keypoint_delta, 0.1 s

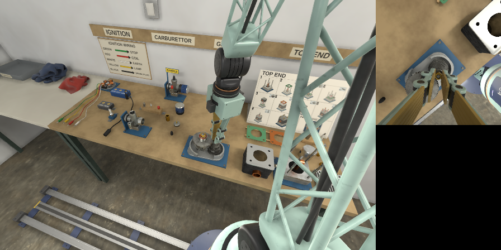R 128 545 463, 0 100 -1, 37 0 -93, 16. Base. Camera 669, 0 71 70, 100 0 0

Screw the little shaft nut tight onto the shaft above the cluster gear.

R498500499515500489489500515 B500500500
